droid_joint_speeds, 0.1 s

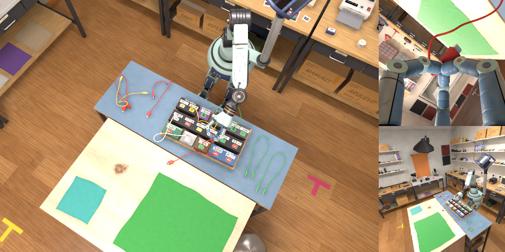R joints -30 14 102 -84 31 -4, 602 215 267, 82 -6 -56, -6 98 -20, 0, tips 0 -8 134, 6 3 130, -6 7 134. Torso joints 255. Base. Camera 1095 351 1626, -34 -18 -92, -52 85 2

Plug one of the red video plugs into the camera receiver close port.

[-0.21, 0.30, -0.03, -0.28, -0.08, 0.18, 1.00, 0.000, 0.000, 0.000, 0.000, 0.000, 0.000, 0.000, 0.000, 0.000, 0.000, 0.000, 0.000, 0.00]
